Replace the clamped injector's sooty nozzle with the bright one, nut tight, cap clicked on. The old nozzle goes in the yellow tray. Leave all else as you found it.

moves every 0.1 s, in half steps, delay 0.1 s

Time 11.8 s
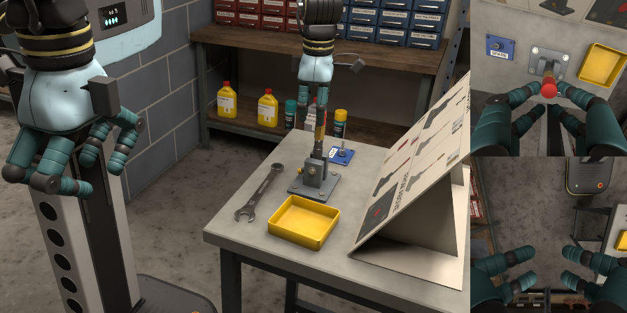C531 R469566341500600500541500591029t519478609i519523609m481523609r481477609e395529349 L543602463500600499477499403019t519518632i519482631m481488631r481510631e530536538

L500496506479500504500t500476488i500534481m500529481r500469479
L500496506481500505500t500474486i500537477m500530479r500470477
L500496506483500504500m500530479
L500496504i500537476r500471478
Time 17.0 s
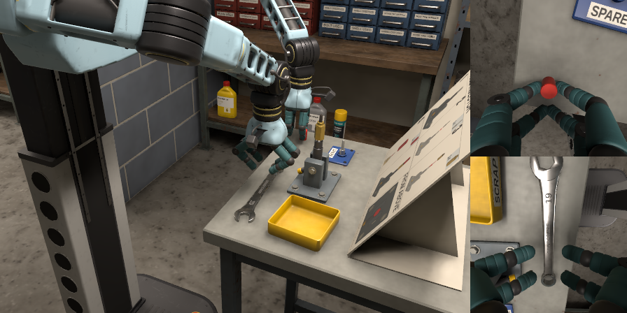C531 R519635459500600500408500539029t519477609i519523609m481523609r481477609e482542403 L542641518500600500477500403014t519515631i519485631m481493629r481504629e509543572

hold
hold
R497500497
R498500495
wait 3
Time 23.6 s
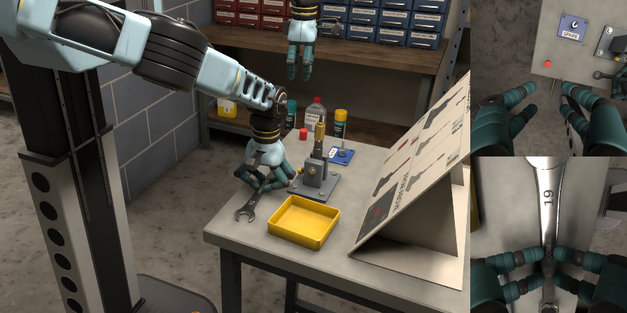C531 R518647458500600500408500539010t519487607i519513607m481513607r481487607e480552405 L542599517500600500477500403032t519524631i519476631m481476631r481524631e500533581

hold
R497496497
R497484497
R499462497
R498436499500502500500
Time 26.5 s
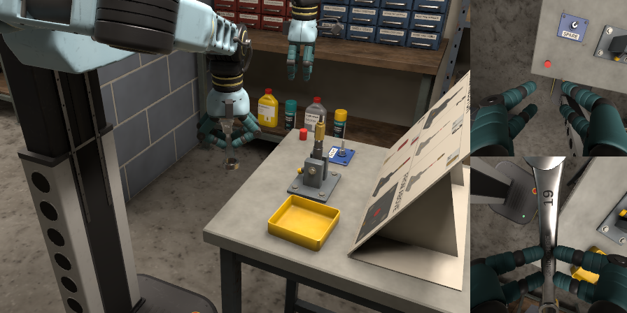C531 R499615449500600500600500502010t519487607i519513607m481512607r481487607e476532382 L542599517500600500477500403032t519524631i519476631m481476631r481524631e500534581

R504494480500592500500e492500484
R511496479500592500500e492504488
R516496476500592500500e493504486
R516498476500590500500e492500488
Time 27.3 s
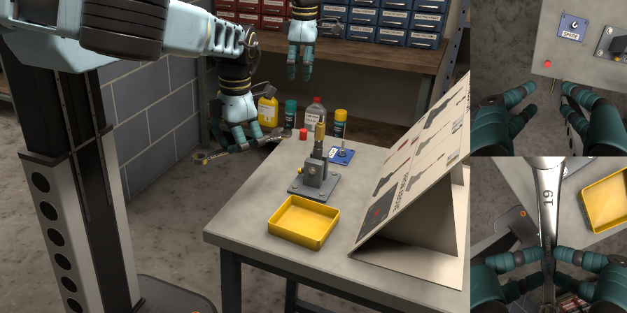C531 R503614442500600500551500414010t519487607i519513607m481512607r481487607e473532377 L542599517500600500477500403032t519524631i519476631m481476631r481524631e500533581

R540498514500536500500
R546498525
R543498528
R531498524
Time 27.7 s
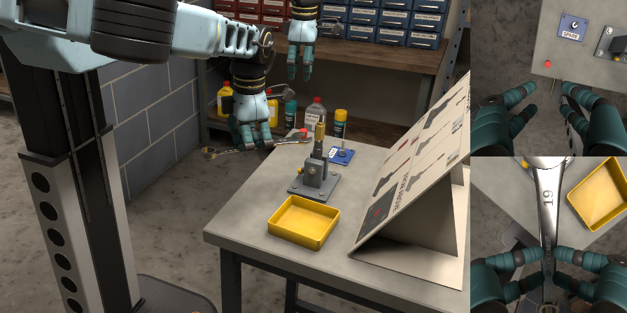C531 R510614444499600500532500405010t519487607i519513607m481512607r481487607e475534380 L542599517500600500477500403032t519524631i519476631m481476631r481524631e500533581

R516498513
hold
hold
hold
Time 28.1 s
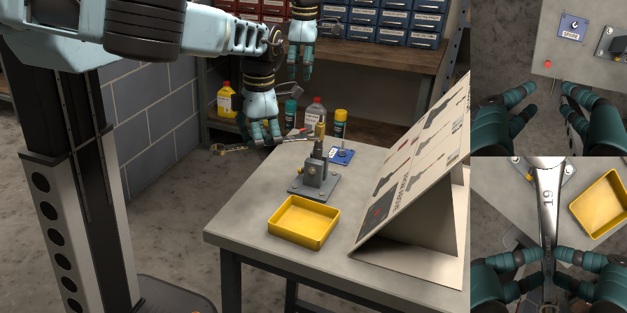C531 R514614447500600500532500405010t519487607i519513607m481512607r481487607e477535384 L542599517500600500477500403032t519524631i519476631m481476631r481524631e500533581

R498498499501500498500
hold
R499498502499500497500
R503498503497500497500
R507498505494500498500
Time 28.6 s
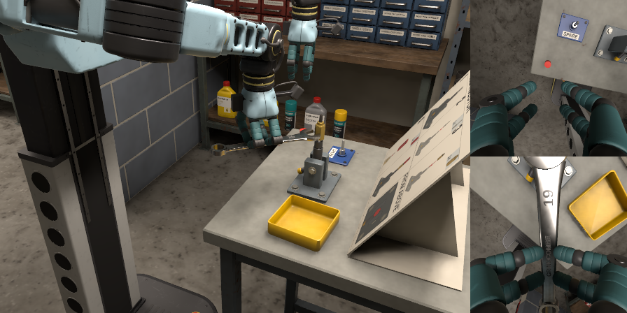C531 R514614447500600500532500405010t519487607i519513607m481512607r481487607e477535384 L542599517500600500477500403032t519524631i519476631m481476631r481524631e500533581

R507498505
R507498505
R507498505e504496510
R506498507501502498500e503494508
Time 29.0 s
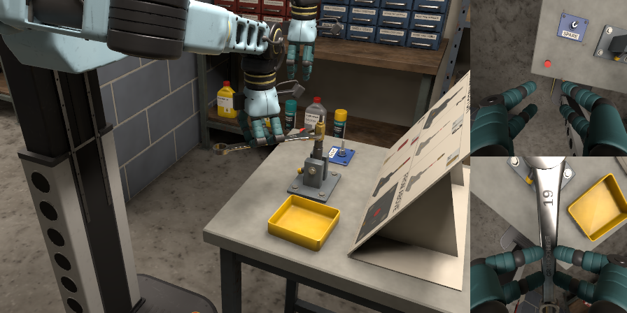C531 R515614448501600497532497405010t519487607i519513608m481513608r481487607e478535386 L541598517500600500477500403032t519524631i519476631m481476631r481524631e500533581

R504498506
R500498504
R498496504
R498498504
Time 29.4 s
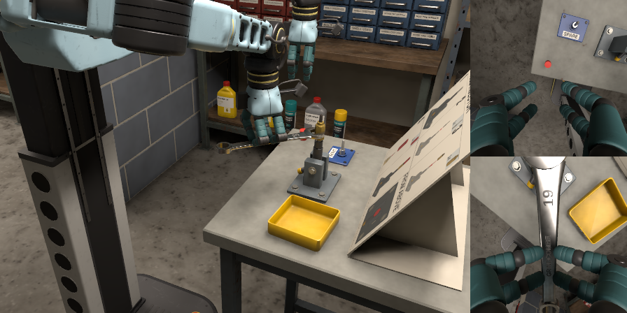C531 R517614449501600498532497405010t519487607i519513608m481513608r481487607e478534388 L542599518500600500477500403032t519524631i519476631m481476631r481524631e500533581

R500498504
R505498504t500509493i500484486m500486489
R509498506
R509498506
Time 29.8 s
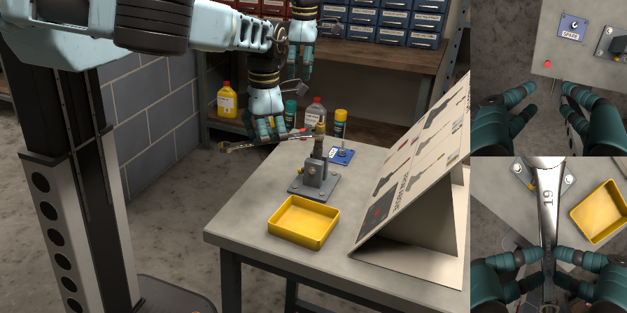C531 R517614450501600498531497405010t519487607i519513608m481513608r481487607e479534389 L542599517500600500477500403032t519524631i519476631m481476631r481524631e500533581

R507498505
R505498504
hold
hold
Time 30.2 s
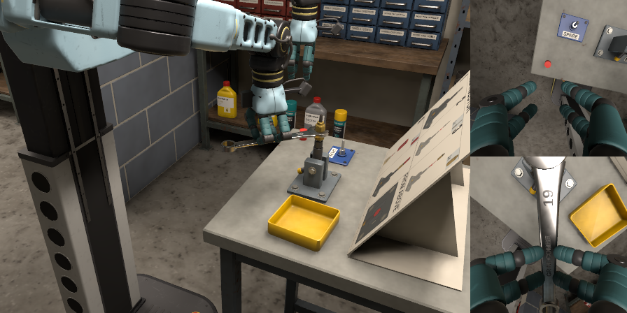C531 R519614451501600498532497405010t519487607i519513608m481513608r481487607e479535390 L542599517500600500477500403032t519524631i519476631m481476631r481524631e500533581

hold
R500498496502496501500
R502498490506494502500
R503498486506492500500
R504498484504490500500
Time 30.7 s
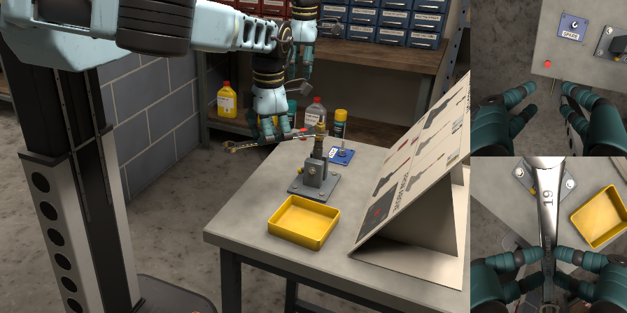C531 R519614450501600499534499406010t519487607i519513608m481513608r481487607e479535390 L542599517500600500477500403032t519524631i519476631m481476631r481524631e500533581

R506498485500488500500
R508496480500484500500
R512498475500480500500
R515498469501476498500
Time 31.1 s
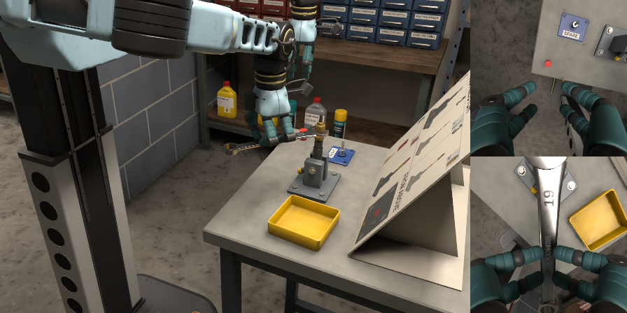C531 R520614449500600500540500408010t519487608i519513608m481512607r481486608e479535388 L541599518500600500477500403032t519524631i519476631m481476631r481524631e500533581

R518498466501470498500
R521498463500466500500
R526498463500462500500
R528498462500458500500
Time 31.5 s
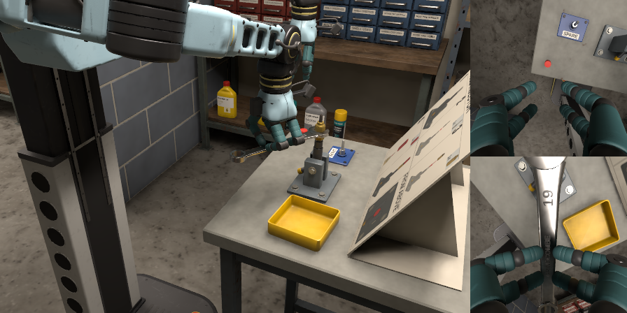C531 R522614444500600501555500416010t519487608i519512608m481511607r481486608e478536386 L542599518500600500477500403032t519524631i519476631m481476631r481524631e500533580

R531498465501458498500
R531498467499458497500
R531498472499462497500
R527498476498464499500
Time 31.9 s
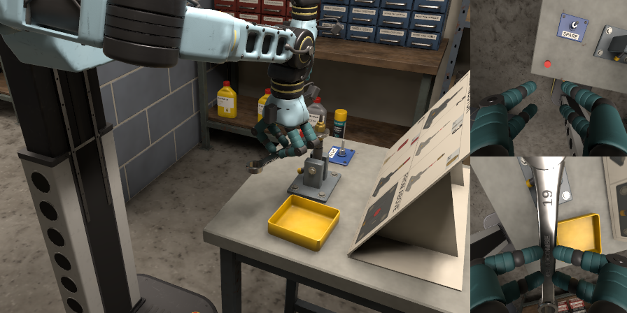C531 R527614438500600501573500432010t519487608i519512608m481512608r481487608e477536385 L542599517500600500477500403032t519524631i519476631m481476631r481524631e500533580

R523498481500472500500e505496509
R517498485500478500500e505494509
R510496491e504498506
hold
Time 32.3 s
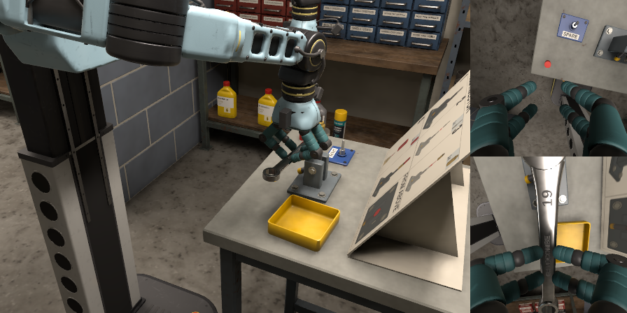C531 R532614435500600501584500445010t519486608i519512608m481512608r481487608e477536385 L542599517500600500477500403032t519524631i519476631m481476631r481524631e500533581

hold
R498498499
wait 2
R496498494 L498496488500510500500
R492498484 L499494476500524500500
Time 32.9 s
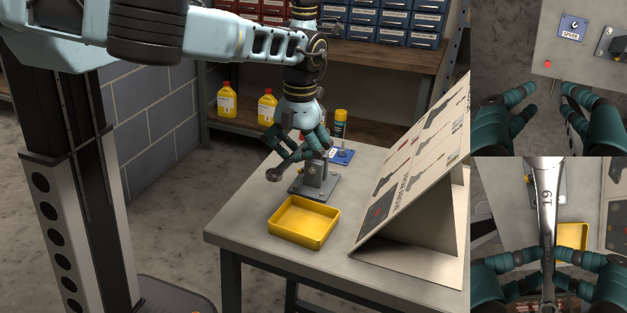C531 R532614435500600500584500446010t519486608i519512608m481512608r481487608e477536386 L542599517500600500477500403032t519524631i519476631m481476631r481524631e500534581

R486498464 L502490453500546500500
R480498449500500500500 L503486434500564500500
R471504449500498500500 L505482418501578498500
R460512465500496500500 L506482412501584498500
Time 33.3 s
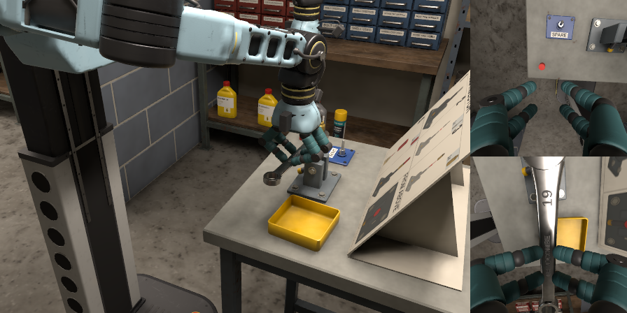C531 R531614431500600500584500446010t519487608i519512608m481512608r481487608e475536382 L542598511499600500456500410032t519524631i519476631m481476631r481524631e505534577

R443524503500492500500 L508482411498586499500
R428538540500490500500e497510497 L507482412498586499500
R415550567500488500500e506514511 L510480411498584499500
R412562574500486500500 L511482409498584499500e556498419
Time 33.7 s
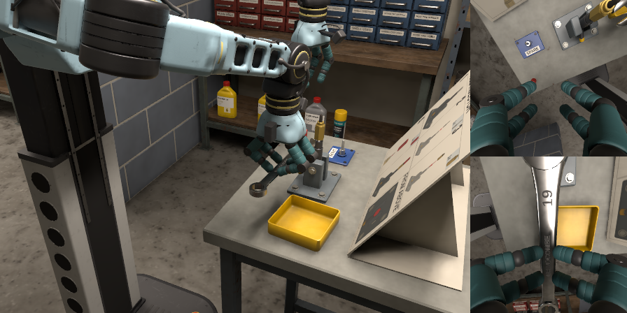C531 R523618429501600500586500449010t519487608i519512608m481512608r481487608e472537377 L544595496499600500418500442032t519524631i519476631m481476631r481524631e515536567

R423580562502488501500 L512482406500586500500e553494416
R444594542502492501500 L511482403498586499500
R467600523502496501500 L510482405499582497500
R484590508 L510486411499574497500
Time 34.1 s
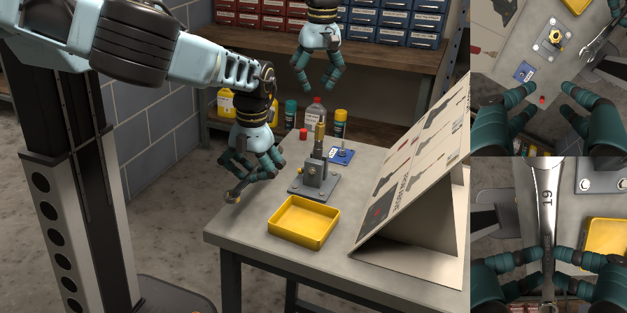C531 R510631440500600500590500455009t519487608i519512608m481512608r481487608e474542381 L547592481499600500401499489032t519524631i519476631m481476631r481524631e525535553

R495570502 L508500428498560499500
R496552498 L505514446498546499500
R498534499 L500524468498528499500
R498522499 L500526485
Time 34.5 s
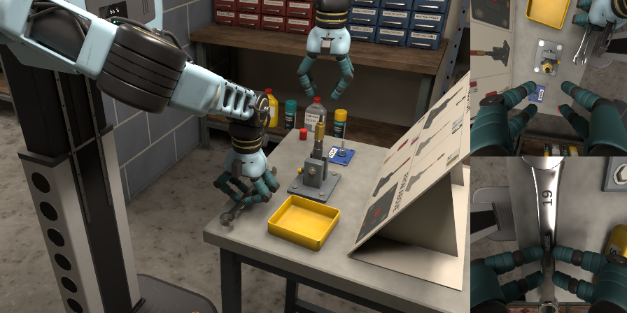C531 R508644441500600500590500456009t519487608i519512608m481512608r481487608e474550384 L549591468499600500404499527032t519524631i519476631m481476631r481524631e529535541

R498510499 L498518495
hold
hold
hold
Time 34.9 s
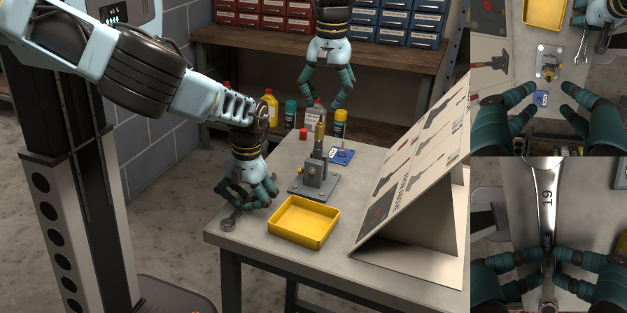C531 R508647441500600500590500456009t519487608i519512608m481512608r481487608e474552385 L549595466500600500406500533032t519524631i519476631m481476631r481524631e530537540

Rt500508495i500488490m500490492r500512491 L498520499
R497502501t500503499i500496497m500496498r500504498 L498542499
Rt500499500i500501500m500501500r500499500 L497564501
Rt500496500i500503500m500503500r500496500 L496572500
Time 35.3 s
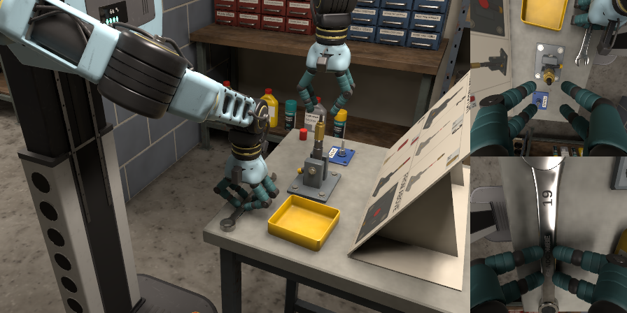C531 R508647441500600500590500456010t519487608i519512608m481512608r481487608e474552385 L549599466500600500405500532032t519524631i519476631m481476631r481524631e530538539

Rt500494500i500506500m500506500r500494500 L497564501
R498500499500500500500t500491501i500510501m500511501r500490501 L497548501
Rt500494501i500510501m500512501r500492501 L498526499501502498500
R496498498i500506501m500506501r500496501
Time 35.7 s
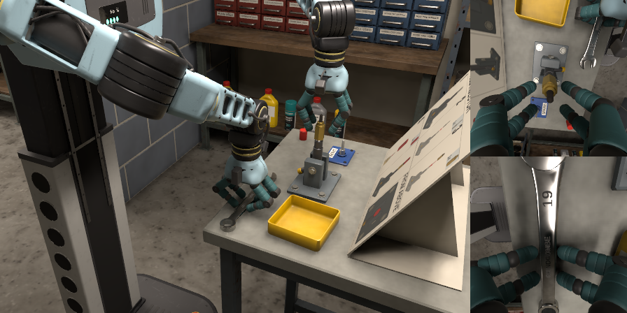C531 R508648441500600500590500456024t519479608i519519608m481519608r481480608e474552385 L549610466500600500405500532032t519524631i519476631m481476631r481524631e529542539

Ri500502501
Rm500499501
hold
hold
Lt500489500i500511500m500511500r500489500
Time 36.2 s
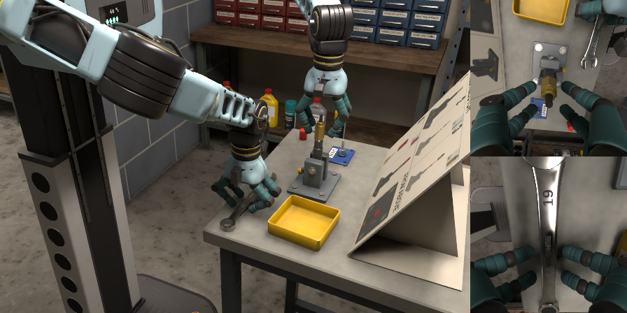C531 R508647441500600500590500456029t519478609i519523609m481523609r481477609e474552385 L549611466500600500406500533032t519524631i519476631m481476631r481524631e529543538

Lt500493499i500510498m500510498r500491498
Lt500496500i500504500m500504500r500497500
Lt500498500i500505500m500505500r500496500
Lt499500500i500499501m500503501
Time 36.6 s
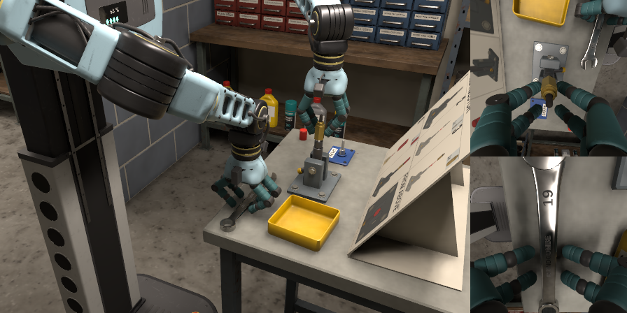C531 R508647441500600500590500456029t519478609i519523609m481523609r481477609e474552385 L549611466500600500406500533018t519518631i519483631m481483630r481517630e529543538

Li500499500
Lt500493497i500511496m500509496r500492497
L496498500500494500500t500482493i500526488m500522488r500478489
L490498503500466500500t500475487i500536478m500532478r500468479
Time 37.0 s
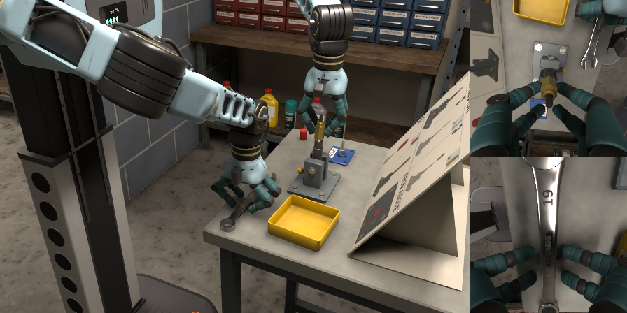C531 R508647441500600500590500456029t519478609i519523609m481523609r481477609e474552385 L549611466500600500406500533015t518516630i519485631m481490630r481511630e529543538

L486498503498432499500i500535478m500526483r500474483
L480498501498398499500t500478489i500534480m500522486r500478486
L477498497500374500500i500533481m500521487r500479487
L476498495500362500500t501479490i500532481
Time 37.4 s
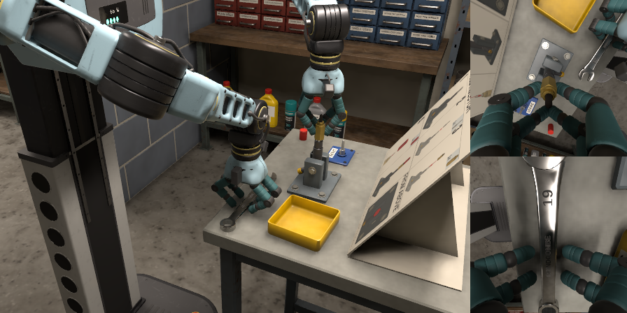C531 R508647441500600500590500456029t519478609i519523609m481523609r481477609e474552385 L547611466500600500400500493012t518514630i519486631m481496627r481506627e529543540

L476498490500358500500m500520488r500480488e501504492
L480498485500356500500t500480491i500531482
L482498482500356500500m500519488
L487498480500356500500
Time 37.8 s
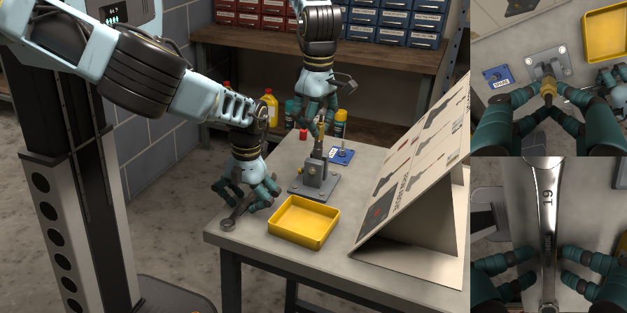C531 R508647441500600500590500456029t519478609i519523609m481523609r481477609e474552385 L544611464500600500438500422012t518514630i519486631m481496627r481506627e529545539

L492498477500356500500t500481491i500530483m500518489r500481489
L496498477500356500500r500482489
L501498477500356500500t501481492i500529484m500517490
L505496478498356499500r500482490
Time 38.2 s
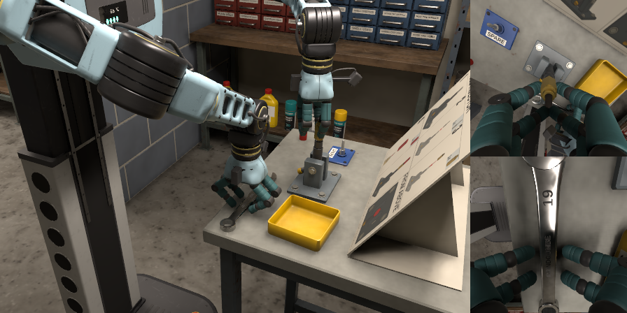C531 R508647441500600500590500456029t519478609i519523609m481523609r481477609e474552385 L543611461500600501517501401013t518514630i519486631m481496627r481506627e529547536

L510496480498356499500t500482492
L513498484500356500500
L516498487500356500500i500528485m500516491r500483491
L519498490501356498500t500483493i500527486r500484491
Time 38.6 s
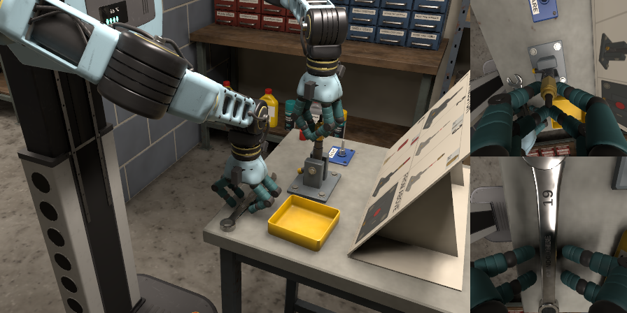C531 R508647441500600500590500456029t519478609i519523609m481523609r481477609e474552385 L545610457499600500585501447013t518514630i519486631m481496627r481506627e529549532

L519498495501356498500m500515491e500504489
L519498501501356498500r500485491
L519498506500356500500t501484493i500526487m500514492r500485492
L518498509500356500500
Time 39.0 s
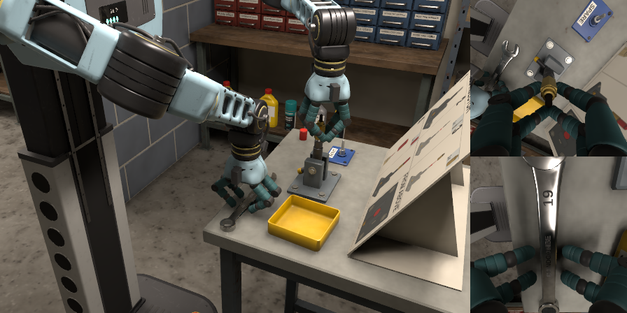C531 R508647441500600500590500456029t519478609i519523609m481523609r481477609e474552385 L549610457500600500596500529013t518515630i519486631m481495627r481506627e529551531

L514498512500360500500
L511498515500374500500i500525487r500486492
L506498513500398500500m500513493
L503498510500434500500
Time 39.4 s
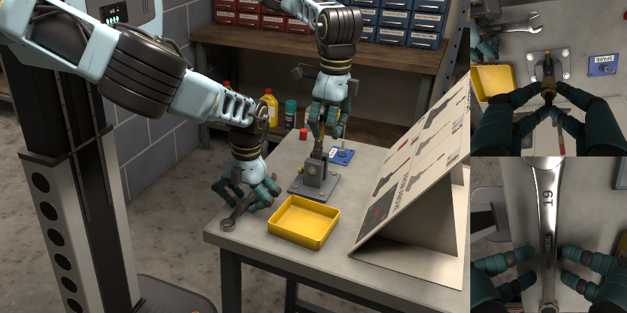C531 R508647441500600500590500456029t519478609i519523609m481523609r481477609e474552385 L552610459500600500547500588013t519515630i519486631m481495627r481506627e528553532

Lt500485494
hold
hold
hold
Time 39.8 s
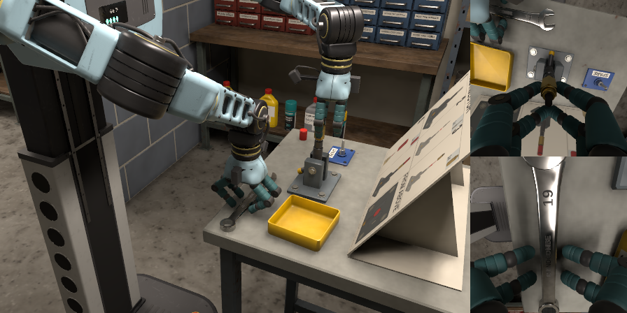C531 R508647441500600500590500456029t519478609i519523609m481523609r481477609e474552385 L552610460500600500528500596014t519515630i519485631m481495628r481507628e528553533

Lt500492497i500513495m500507497r500493497
Lt500501500i500501500m500501500r500501500
Lt500502500i500498500m500498500r500502500
Lt500504500i500496500m500496500r500504500
Lt500505500i500494500m500490501r500508501
L496498498501506498500t500506500m500489502r500510502
L494498493501538498500t500503501m500489503r500509503
L492498488501574498500i500499500m500492502r500507502
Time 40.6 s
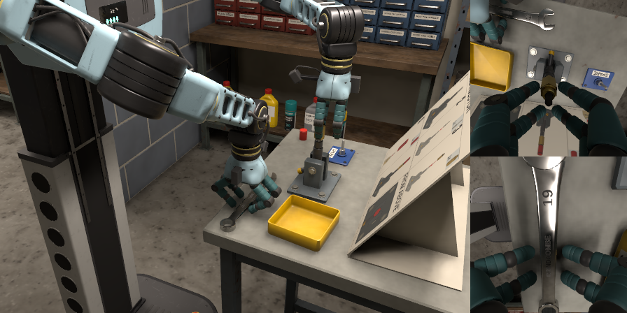C531 R508647441500600500590500456029t519478609i519523609m481523609r481477609e474552385 L552610460500600500529500596025t519521631i519480631m481487629r481514629e528553533

L487498484500610500500t500499500
L483498484500630500500m500497501
L477498487500640500500
L476498490500644500500r500501500
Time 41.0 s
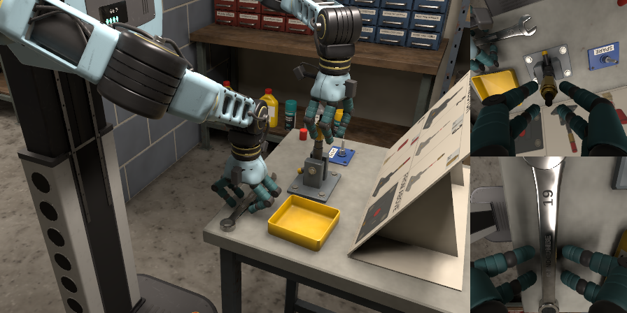C531 R508647441500600500590500456029t519478609i519523609m481523609r481477609e474552385 L551610458500600500573500568027t519521631i519478631m481480631r481520631e529552531

L474498494500644500500
L475498498500644500500
L474498505500644500500
L477500510500644500500
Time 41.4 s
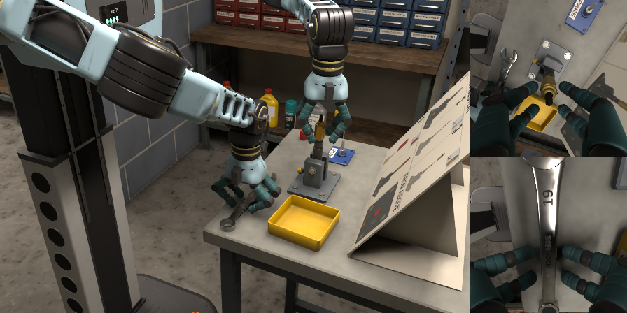C531 R508647441500600500590500456029t519478609i519523609m481523609r481477609e474552385 L547610457500600500600500490027t519521631i519478631m481479631r481521631e529550531

L480498513500644500500
L482498517500644500500e502482516
L485498520500644500500
L491500522500644500500
